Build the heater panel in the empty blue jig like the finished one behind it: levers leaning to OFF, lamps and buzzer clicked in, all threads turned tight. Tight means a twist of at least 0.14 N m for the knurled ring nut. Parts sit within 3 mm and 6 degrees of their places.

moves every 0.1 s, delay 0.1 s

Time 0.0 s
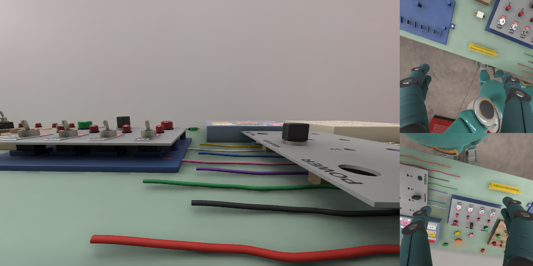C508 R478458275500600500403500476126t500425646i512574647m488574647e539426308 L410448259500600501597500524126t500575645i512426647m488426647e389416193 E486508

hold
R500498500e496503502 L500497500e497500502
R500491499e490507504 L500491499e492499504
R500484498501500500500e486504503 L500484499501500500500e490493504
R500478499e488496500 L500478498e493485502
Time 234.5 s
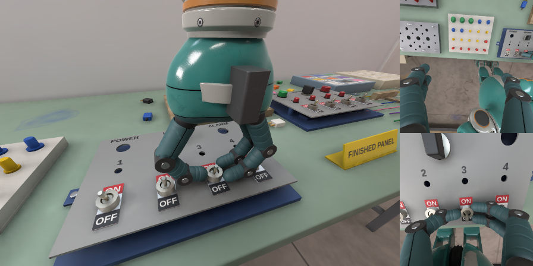C533 R504537280500600500596500528014t500484630i512514631m488515631e571468310 L408448250500600501595500530126t500575645i512426647m488426647e396408179 E482533

Rt500499499i500499499m500499500
Rt500502498i500498498m500499499
Rt500505497i500497497m500498498
Rt500506497i500496498m500497498
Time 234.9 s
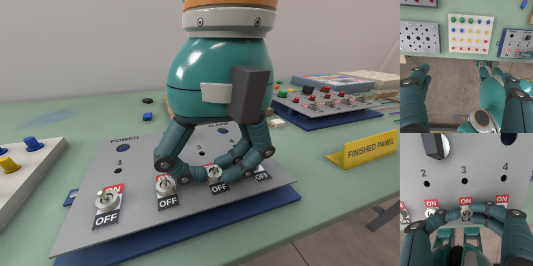C533 R504537280500600500596500528013t500483629i512513631m488514630e571468310 L408448250500600501595500530126t500575645i512426647m488426647e396408179 E482533

hold
R500500500500509500500
R500500500500522500500t500505498m500496498e499499500
R500500500500537500500i500496498
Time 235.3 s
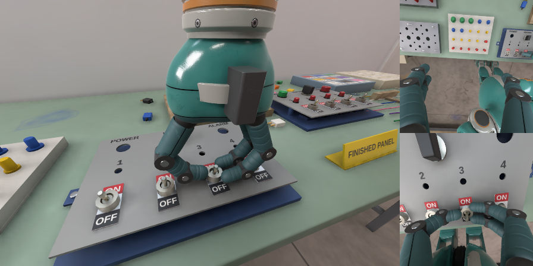C533 R504537280500600500598500518012t500484629i512513631m488514630e571468310 L409448250500600501595500530126t500575645i512426647m488426647e396408179 E482533

R500500500500550500500
R500500501500557501500
R500500501500560501500
R501500501500560500500
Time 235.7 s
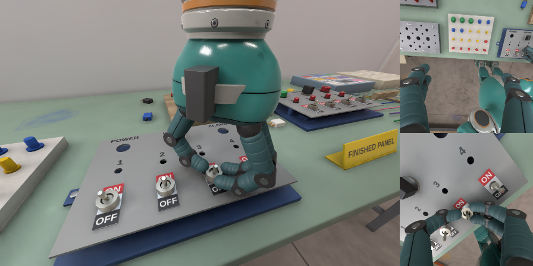C533 R504537280500600500577500436012t500484629i512513631m488514630e572470309 L409448250500600501595500530126t500575645i512426647m488426647e396408179 E482533

R501500500499560500500e501503500
R501500500500559501500
R501500500500559501500
R501500500500559500500
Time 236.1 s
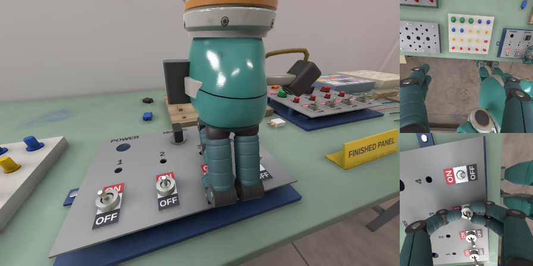C533 R504537280500600500498500400012t500484629i512513631m488514630e572472309 L409447250500600501595500530126t500575645i512426647m488426647e396408179 E482533

R501500500500559500500
R501500500500560501500
R501500500500560501500
R501500500499559500500
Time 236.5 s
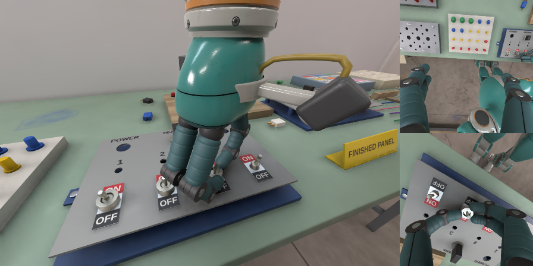C533 R504537280500600500421500439012t500485629i512513631m488514631e573476309 L409447250500600501595500530126t500575645i512426647m488426647e396408179 E482533

R500500500499560500500e501504499
R500500500500559500500
R501500500500559500500
R501500500500559501500
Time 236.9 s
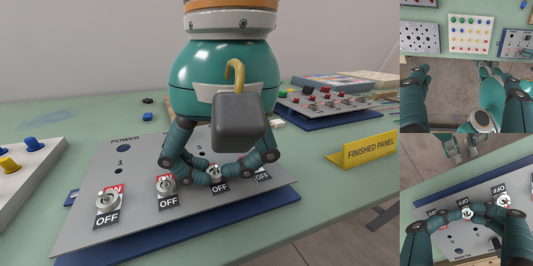C533 R504537280500600500403500524012t500485629i512513631m488514631e573479308 L408448250500600501595500530126t500575645i512426647m488426647e396408179 E482533

R500500500500560501500
R500500499500560500500
R500500499500560500500
R500500500500559500500e500506499
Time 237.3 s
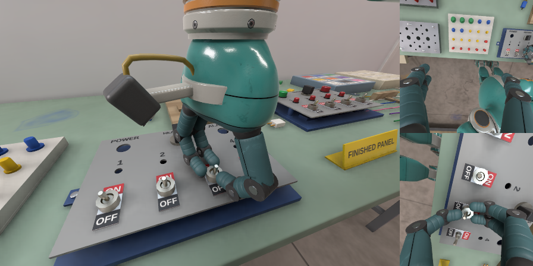C533 R504537280500600500458500591012t500485629i512513631m488514631e573483308 L408448250500600501595500530126t500575645i512426647m488426647e396408179 E482533

R500500500500559501500
R501500500500559501500
R500500499499559500500
R500500499499551500500
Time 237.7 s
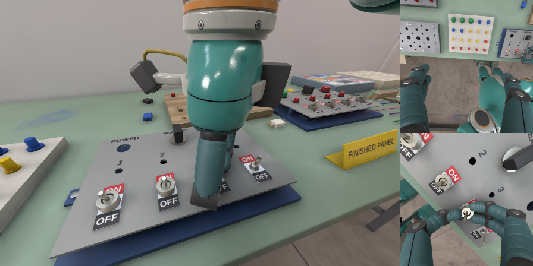C533 R504537280500600500545500589011t500485629i512513631m488514631e573487307 L409448250500600501595500530126t500575645i512426647m488426647e396408179 E482533

R500500499500539500500t500503499m500495497
R501500499500523500500t500501500i500498499m500498499
R501500499500509500500t500499500i500501500m500501500
Rt500498500i500502500m500502500
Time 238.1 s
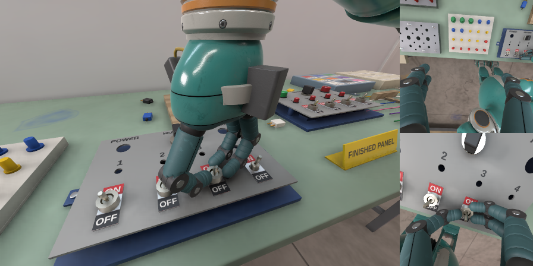C533 R504537280500600500575500566012t500484629i512513631m488514630e572489306 L408448250500600501595500530126t500575645i512426647m488426647e396408179 E482533

Rt500497499i500503500m500504500
Ri500503500
hold
Ri500502500
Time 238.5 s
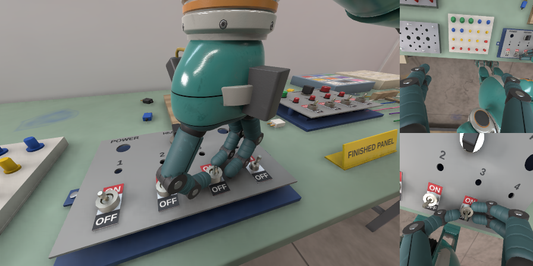C533 R504537280500600500575500566019t500481628i512517631m488517630e572489306 L409448250500600501595500530126t500575645i512426647m488426647e396408179 E482533

Rt500500501
R500500500500490500500
R500499500500477500500
R500499500500462500500
R500500500500449500500
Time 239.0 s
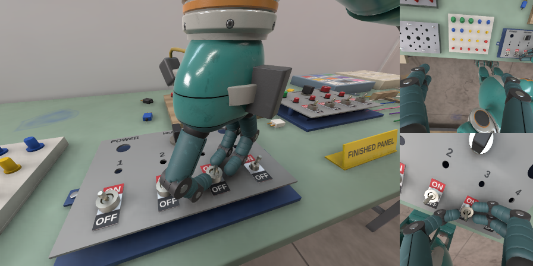C533 R504537280500600500557500582019t500481629i512518631m488518630e573487307 L409448250500600501595500530126t500575645i512426647m488426647e396408179 E482533

R500500500500443500500e500487503
R501500500500441500500
R501500500500440500500
R501500500500440499500
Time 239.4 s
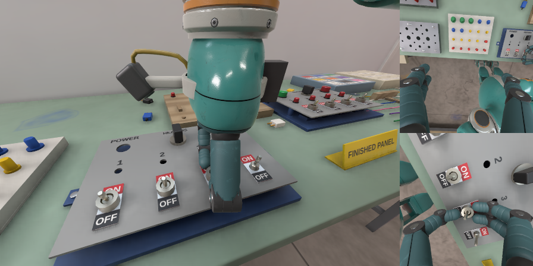C533 R504537280500600500475500597019t500481629i512518631m488518630e573482308 L408448250500600501595500530126t500575645i512426647m488426647e396408179 E482533

R500500500501441500500
R500500501500441500500
R501500501500441499500
R500499501500441500500
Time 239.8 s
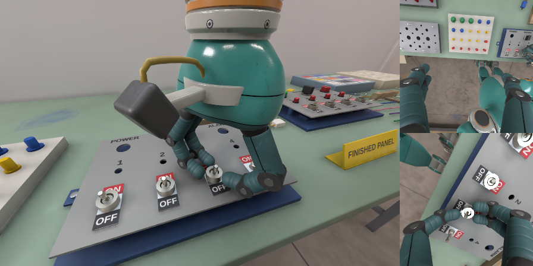C533 R504537280500600500409500541019t500481629i512518631m488518630e573479308 L409448250500600501595500530126t500575645i512426647m488426647e396408179 E482533

R500500500500441500500
R500500501500441500500
R500500501500440500500
R500500501501441499500
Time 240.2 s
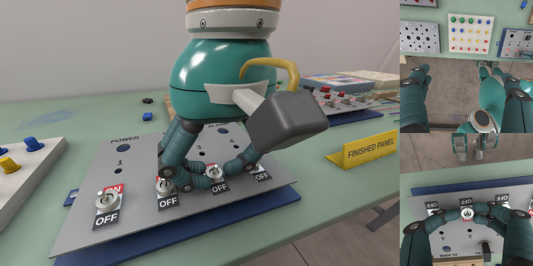C533 R504537280500600500411500455019t500481629i512518631m488518630e573476309 L409448250500600501595500530126t500575645i512426647m488426647e396408179 E482533

R499500500501441499500
R499500500500440500500
R499500500500440500500
R499500500500441499500
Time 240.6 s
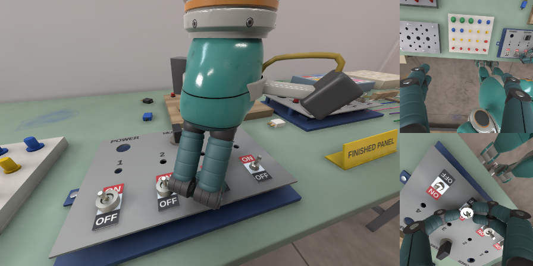C533 R504537280500600500480500402019t500481629i512518631m488518630e573473309 L408448250500600501595500530126t500575645i512426647m488426647e396408179 E482533

R499500500500441499500e497490501
R500500500500441500500
R500500500500441500500
R500500500500441500500
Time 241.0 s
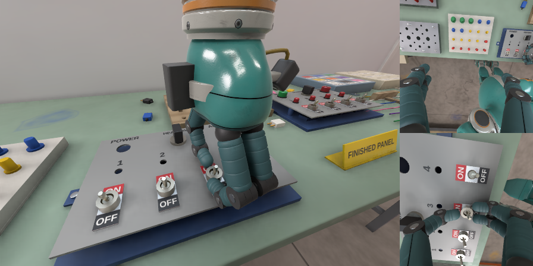C533 R504537280500600500564500423019t500481629i512518631m488518630e572470309 L408448250500600501595500530126t500575645i512426647m488426647e396408179 E482533

R499499500501440500500
R499500499501441500500
R500500499500449499500
R500500500500461499500
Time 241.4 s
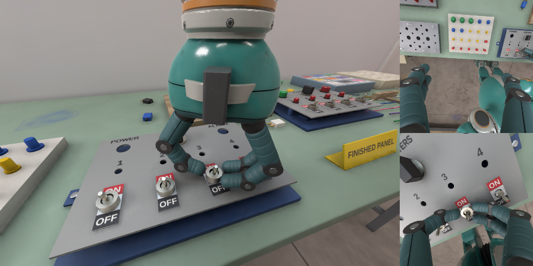C533 R504537280500600500600500500019t500481629i512518631m488518630e571468310 L408448250500600501595500530126t500575645i512426647m488426647e396408179 E482533

R500500500500476500500
R500501500500491500500
R500500500500498500500
R500500500
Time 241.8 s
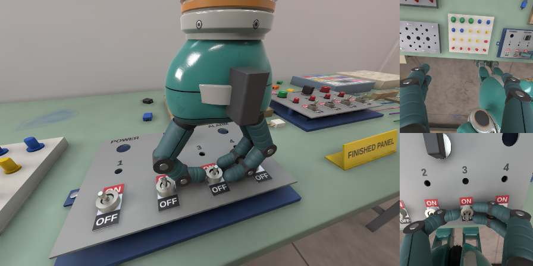C533 R504537280500600500595500530019t500481629i512518631m488518630e571467310 L409448250500600501595500530126t500575645i512426647m488426647e396408179 E482533

Rt500502500i500498499m500499500
Rt500505500i500494499m500495500
hold
Rt500499500i500495500m500495500
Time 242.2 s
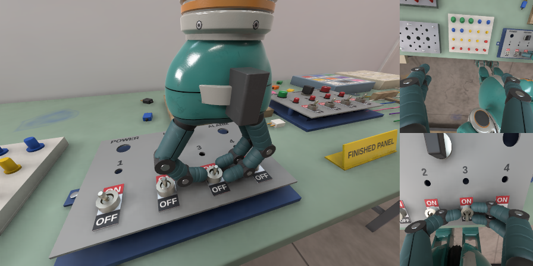C533 R504537280500600500595500530013t500484630i512515631m488514631e571467310 L409448250500600501595500530126t500575645i512426647m488426647e396408179 E482533

Rt500499500i500499500m500499500
Rt500502498i500498499m500499499
Rt500505497i500498498m500498498
Rt500506497i500497498m500497498
Ri500496498
R500500500500510500500
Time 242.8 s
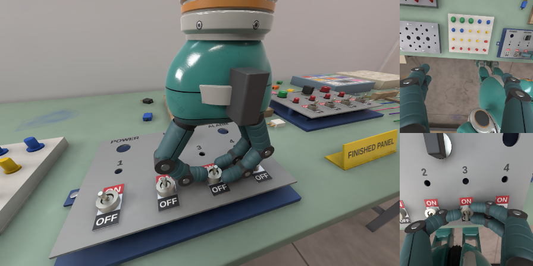C533 R504537280500600500595500530013t500484629i512514631m488513630e571467310 L409448250500600501595500530126t500575645i512426647m488426647e396408179 E482533

R500500500500523500500i500495498m500496498
R500500500500538501500
R500500501500551501500
R500500501500557500500e501503500
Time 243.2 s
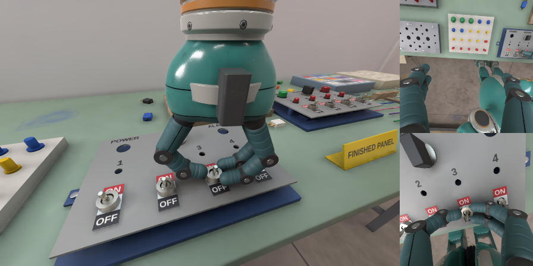C533 R504537280500600500600500497013t500484629i512514631m488513630e571469309 L409448250500600501595500530126t500575645i512426647m488426647e396408179 E482533

R500500501500559500500
R501500501500559501500
R501500501500559501500
R501500501499560500500
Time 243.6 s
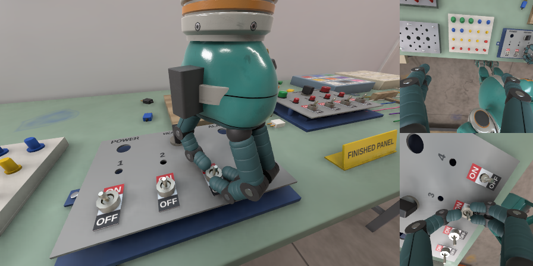C533 R504537280500600500553500415012t500484629i512514631m488514630e572472309 L409448250500600501595500530126t500575645i512426647m488426647e396408179 E482533

R501500500499560500500e501504500
R501500500500559500500
R501500500500559500500
R501500500500560501500
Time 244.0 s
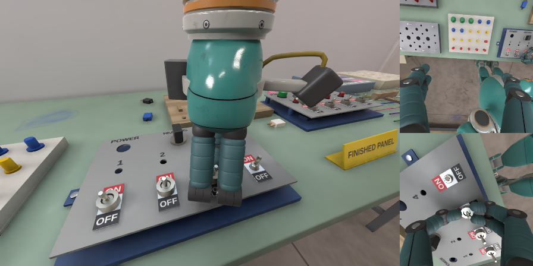C533 R504537280500600500466500406012t500484629i512514631m488514630e572474309 L408448250500600501595500530126t500575645i512426647m488426647e396408179 E482533

R501500500500560501500
R501500500500559500500
R501500500500559500500e501505500
R501500499500559501500
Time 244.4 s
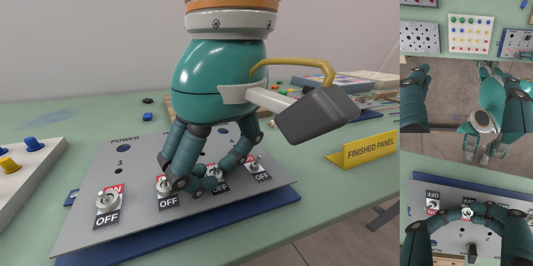C533 R504537280500600500409500458012t500484629i512514631m488514631e573477309 L409448250500600501595500530126t500575645i512426647m488426647e396408179 E482533

R501500499500559501500
R501500499499559500500
R501500499499559500500
R500500499500560500500
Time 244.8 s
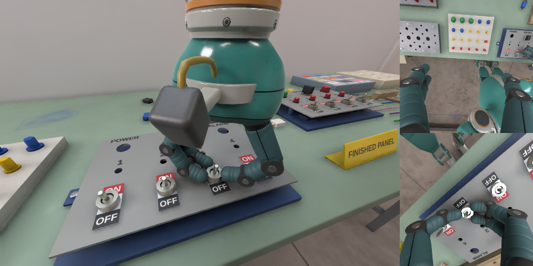C533 R504537280500600500415500553012t500485629i512514631m488514631e573481308 L409447250500600501595500530126t500575645i512426647m488426647e396408179 E482533

R500500499500560500500t500504499i500494496m500495497e500506499
R500500499500560501500
R500500499500559501500
R500500499500559500500
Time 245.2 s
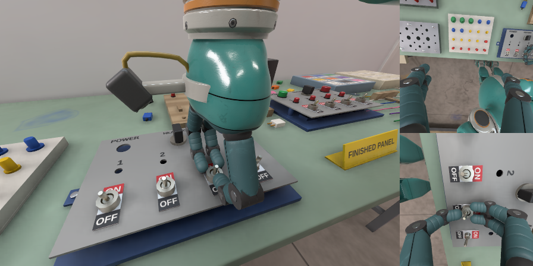C533 R504537280500600500490500600012t500485629i512514631m488514631e573484307 L409448250500600501595500530126t500575645i512426647m488426647e396408179 E482533

R500500500499559500500
R500500500500552500500
R500500499500540500500i500495497m500495498e499504499
R500500499500524500500t500502500i500498499m500498499
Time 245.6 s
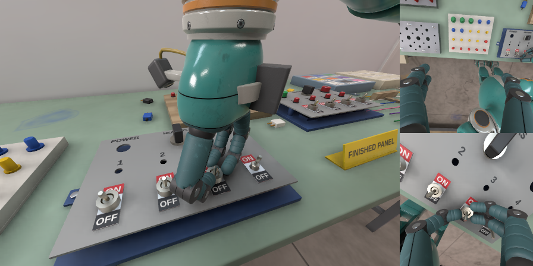C533 R504537280500600500565500576012t500484629i512514631m488514630e572488306 L409448250500600501595500530126t500575645i512426647m488426647e396408179 E482533

R500500499500509500500t500499500i500501500m500501500
Rt500498500i500502500m500502500
Rt500497500i500503500m500503500
R501500500
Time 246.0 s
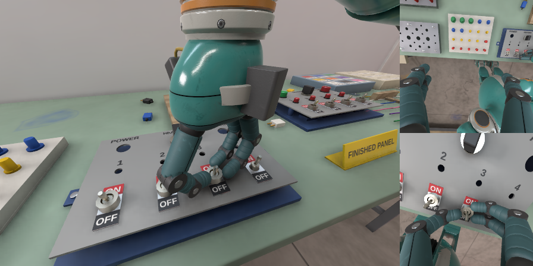C533 R504537280500600500575500566014t500483629i512515631m488515631e572488306 L409448250500600501595500530126t500575645i512426647m488426647e396408179 E482533

hold
Ri500501500m500501500
hold
R500500500500491500500m500501500
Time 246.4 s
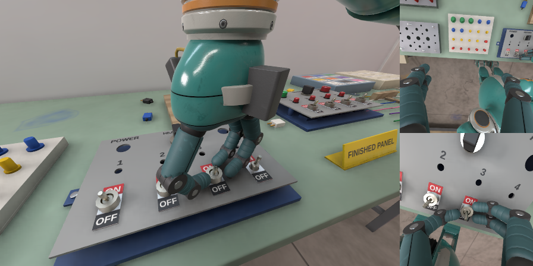C533 R504537280500600500575500566019t500481629i512518631m488517631e572488306 L408448250500600501595500530126t500575645i512426647m488426647e396408179 E482533

R500499500500479500500
R500499500500464500500
R500500500500450500500
R500500500500444500500
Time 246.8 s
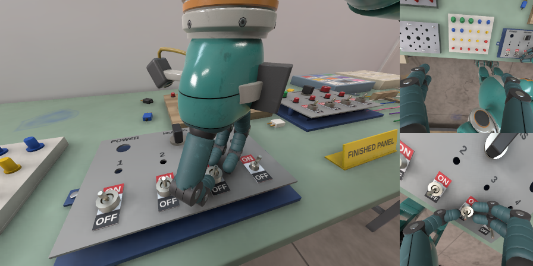C533 R504537280500600500532500595020t500481629i512518631m488518631e573486307 L409448250500600501595500530126t500575645i512426647m488426647e396408179 E482533

R501500500500443500500
R501500500500442500500
R501500500500441500500
R500500500500441500500
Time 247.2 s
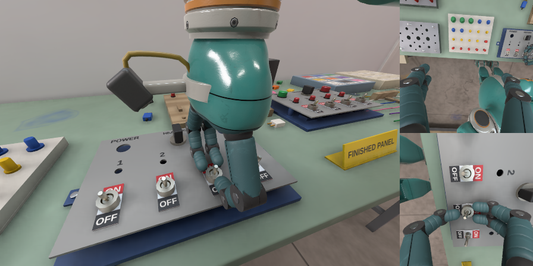C533 R504537280500600500448500585020t500481629i512518631m488518631e573482308 L409448250500600501595500530126t500575645i512426647m488426647e396408179 E482533

R500499501500441500500
R501500501501442499500
R500500501501441500500
R500500501500442500500
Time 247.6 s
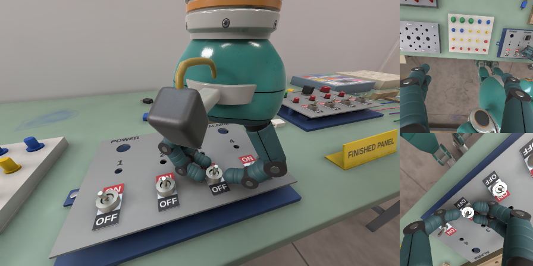C533 R504537280500600500401500513020t500481629i512518631m488518631e573479308 L409448250500600501595500530126t500575645i512426647m488426647e396408179 E482533

R500500501500442499500
R500500501500441499500e498489502
R499500500500441500500
R499500500500442500500
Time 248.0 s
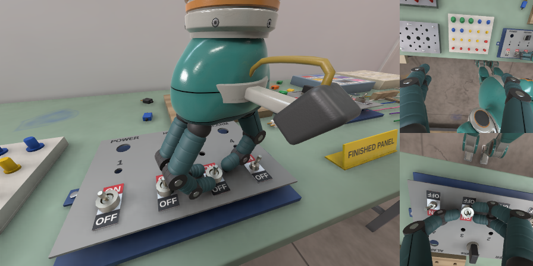C533 R504537280500600500427500432020t500481629i512518631m488518631e573475309 L408448250500600501595500530126t500575645i512426647m488426647e396408179 E482533

R500500500500442500500
R500500501500442499500
R499500500501442499500
R499500500501441500500
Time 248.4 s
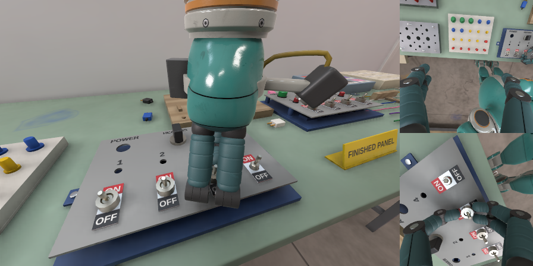C533 R504537280500600500506500400020t500481629i512518631m488518631e572472309 L409447250500600501595500530126t500575645i512426647m488426647e396408179 E482533

R499500500500441500500
R500499500500441499500
R500500500500443499500
R499501499500451500500
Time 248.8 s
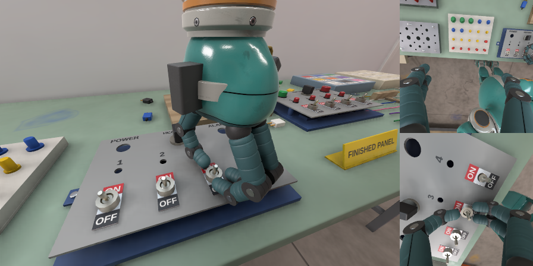C533 R504537280500600500581500441020t500481629i512518631m488518631e571470309 L409447250500600501595500530126t500575645i512426647m488426647e396408179 E482533

R499501499500462500500
R500500500500478500500
R500500500500491500500
hold
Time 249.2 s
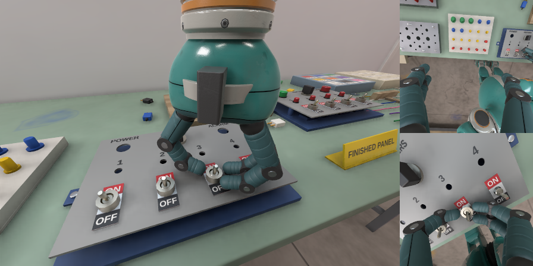C533 R504537280500600500597500475020t500481629i512518631m488518631e571469310 L409448250500600501595500530126t500575645i512426647m488426647e396408179 E482533

hold
Rt500505500i500494500m500495500
hold
Rt500505500i500494500m500495500
Rt500498500i500499500m500495500
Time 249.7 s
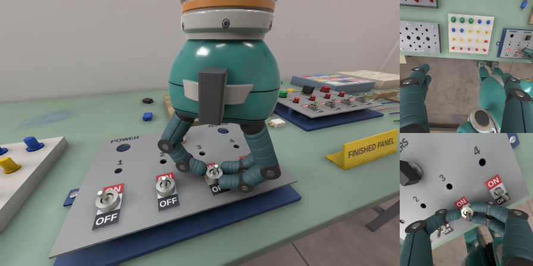C533 R504537280500600500597500475013t500484630i512514632m488514631e571469310 L408448250500600501595500530126t500575645i512426647m488426647e396408179 E482533

Rt500504496i500494496m500495497
Rt500513491i500488492m500490493
Rt500516490i500487492m500489492
Ri500486492m500488493
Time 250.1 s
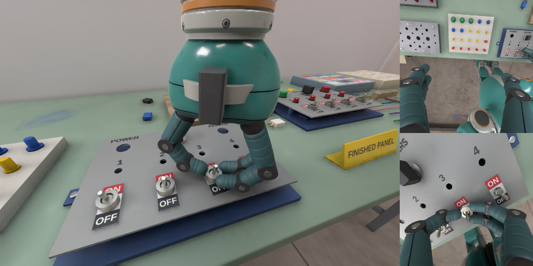C533 R504537280500600500597500475012t500484629i512513631m488512631e571469310 L408448250500600501595500530126t500575645i512426647m488426647e396408179 E482533

R500500500500504500500
R500500501500515500500
R500500501500529500500
R501500501500543500500e502501500
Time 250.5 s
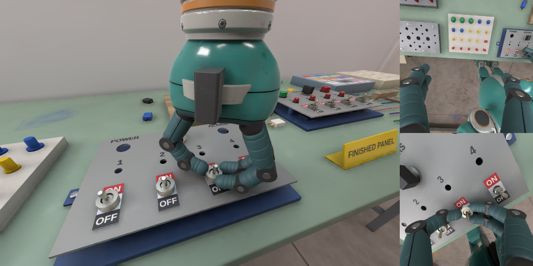C533 R504537280500600500592500460011t500484629i512513631m488513631e571470310 L409448250500600501595500530126t500575645i512426647m488426647e396408179 E482533

R501500501500553501500
R501500501500557501500t500517490i500484491m500486492
R501500501500558500500t500519488i500483490m500485491
R501500501500557500500t500520486i500481488m500483489
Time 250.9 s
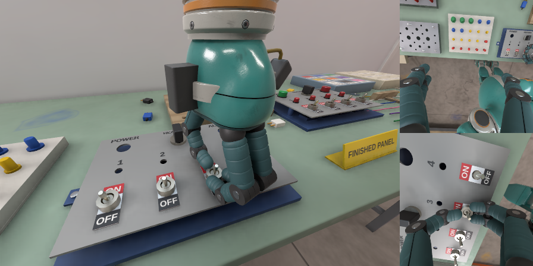C533 R504537280500600500535500406011t500485629i512513631m488513631e572472309 L409448250500600501595500530126t500575645i512426647m488426647e396408179 E482533

R501501500500557501500i500480487m500482488
R501501500499558501500
R501500500499554500500e502504499
R501500500500543500500t500518487i500482488m500484489
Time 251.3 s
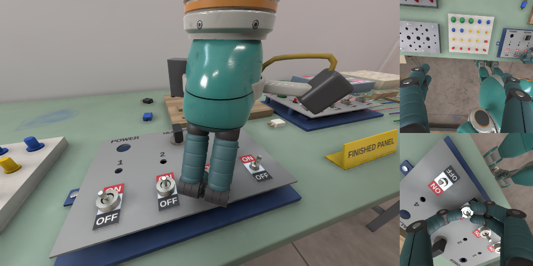C533 R504537280500600500452499413011t500485629i512514631m488513631e573475309 L409448250500600501595500530126t500575645i512426647m488426647e396408179 E482533

R501501500500532500500t500520486i500480487m500482488
R501500500500529500500
R501500500500528500500
R501501499500527500500
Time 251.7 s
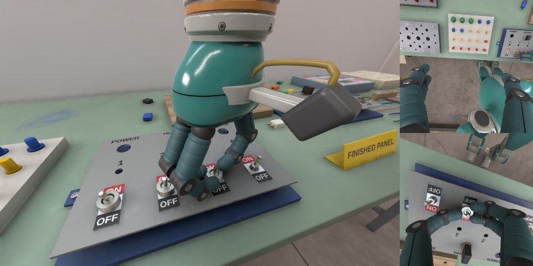C533 R504537280500600500415500447011t500485629i512514631m488513631e573476309 L409448250500600501595500530126t500575645i512426647m488426647e396408179 E482533

R501501499500527500500
R501500499500528501500
R501500499500528501500
R501500500500528500500
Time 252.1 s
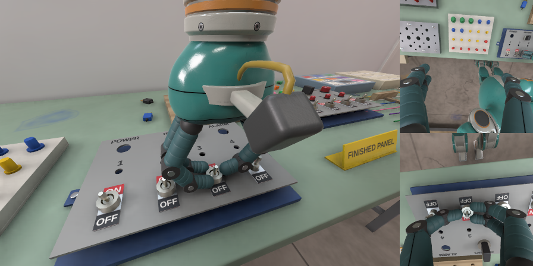C533 R504537280500600500401500485011t500485629i512514631m488513631e573478308 L408448250500600501595500530126t500575645i512426647m488426647e396408179 E482533

R501500500500526500500e500500501
R501500500500519500500
R501500500500512500500
R501500500500510500500
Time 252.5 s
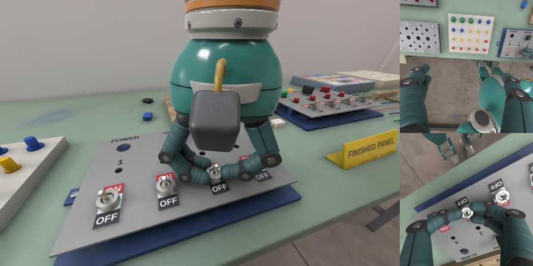C533 R504537280500600500402500518010t500485629i512512631m488514631e573478309 L408448250500600501595500530126t500575645i512426647m488426647e396408179 E482533

R501500500500510500500
R501501501500509500500
R501501501500509500500m500480486
R501500501500510500500
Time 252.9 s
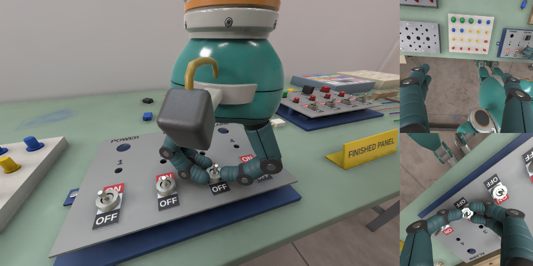C533 R504537280500600500405500531010t500486629i512512631m488514631e573479308 L409447250500600501595500530126t500575645i512426647m488426647e396408179 E482533

R500500500500500500500
hold
hold
hold
